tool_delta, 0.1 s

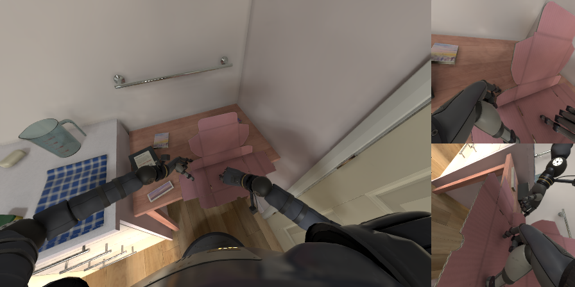R 74 673 317, 5 79 61, -100 -1 9, 64, tips 18 -9 122, 19 96 126, 6 44 74, -10 40 66, -22 39 59. L -118 640 339, 78 62 -4, 15 -24 -96, 72, tips 15 12 123, 15 -106 124, 6 -44 74, -10 -40 66, -22 -38 60. Base. Head -10 52. Camera 691, 0 79 62, 100 0 0

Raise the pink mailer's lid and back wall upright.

R492499491501500500501t498498501i499502500m500500500r500500501l500500501 L500501500500500500499t500500500i500500500m500500500r500500500l500500500 B500500500
